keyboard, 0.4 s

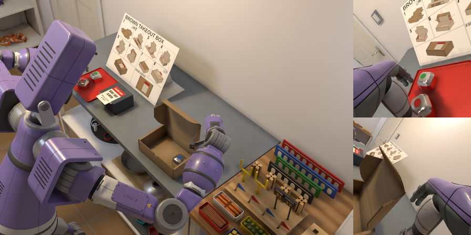R 143 1083 1034, 6 92 39, 0 -39 92, 63, tips 15 8 125, 21 85 125, 4 85 125, -13 86 121. L -444 1201 1527, 5 98 20, -23 21 -95, 76, tips 15 -1 125, 21 -92 126, 4 -92 126, -13 -93 122. Base. Camera 1272, 1 69 72, 100 -1 0

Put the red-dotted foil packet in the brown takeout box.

L> f10 s1 x16 thumb 1 -10 0 index 0 8 0 middle 0 10 0 ring 0 11 0
